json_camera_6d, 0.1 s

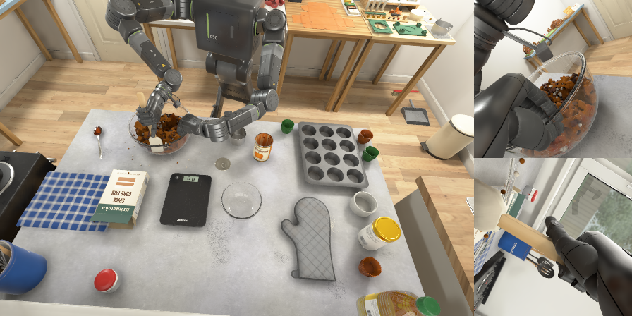R -379 -126 860, -90 44 -9, 42 77 -48, 0, tips 64 98 77, 22 43 57, 5 44 53, -12 42 46, -29 40 44. L -207 -119 1004, -38 31 87, 72 69 6, 0, tips 15 -39 124, 19 -54 125, 2 -49 125, -12 -47 122, -28 -50 109. Base. Camera 865, 4 -57 -82
{"right": {"position": [-0.379, -0.126, 0.860], "rotation": [0.144, 0.471, 0.870, 0.421, 0.766, -0.485], "gripper": 0.000, "thumb": [0.064, 0.098, 0.077], "index": [0.022, 0.043, 0.057], "middle": [0.005, 0.044, 0.053], "ring": [-0.012, 0.042, 0.046], "little": [-0.029, 0.040, 0.044]}, "left": {"position": [-0.207, -0.119, 1.004], "rotation": [0.581, -0.653, 0.486, 0.721, 0.690, 0.065], "gripper": 0.000, "thumb": [0.015, -0.039, 0.124], "index": [0.019, -0.054, 0.125], "middle": [0.002, -0.049, 0.125], "ring": [-0.012, -0.047, 0.122], "little": [-0.028, -0.050, 0.109]}, "base": [0.000, 0.000, 0.000]}

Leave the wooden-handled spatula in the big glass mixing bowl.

{"right": {"position": [-0.380, -0.122, 0.888], "rotation": [0.153, 0.397, 0.905, 0.419, 0.803, -0.423], "gripper": 0.000, "thumb": [0.064, 0.095, 0.079], "index": [0.023, 0.045, 0.056], "middle": [0.006, 0.047, 0.053], "ring": [-0.012, 0.043, 0.047], "little": [-0.029, 0.041, 0.043]}, "left": {"position": [-0.208, -0.119, 1.003], "rotation": [0.579, -0.653, 0.488, 0.721, 0.690, 0.069], "gripper": 0.000, "thumb": [0.014, -0.073, 0.106], "index": [0.020, -0.033, 0.115], "middle": [0.006, -0.037, 0.118], "ring": [-0.012, -0.045, 0.121], "little": [-0.027, -0.049, 0.109]}, "base": [0.000, 0.000, 0.000]}
